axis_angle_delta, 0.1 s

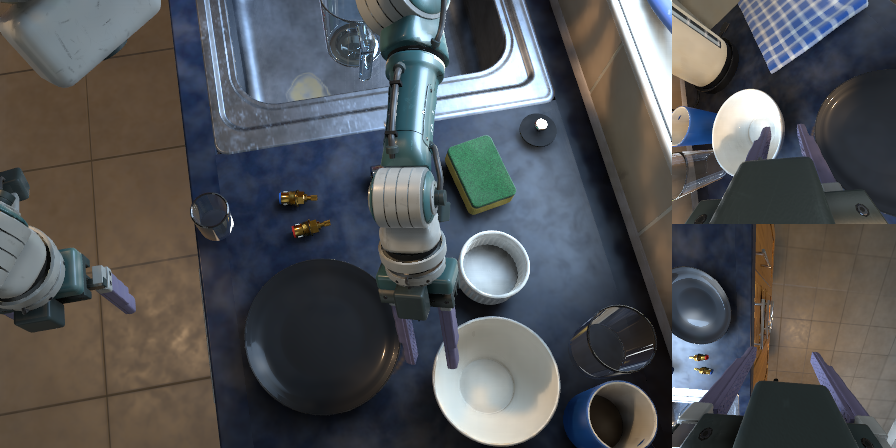R 394 -34 184, 0 0 -100, 0 -100 0, 80. L 487 331 75, 57 10 -82, -32 -89 -33, 38. Camera 602 200 903, -34 6 -94, 18 98 0

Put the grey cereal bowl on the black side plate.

right position: 0.0 0.0 0.0
left position: 1.5 0.3 -2.1; rotation: 0.31 -0.91 0.28 0.2
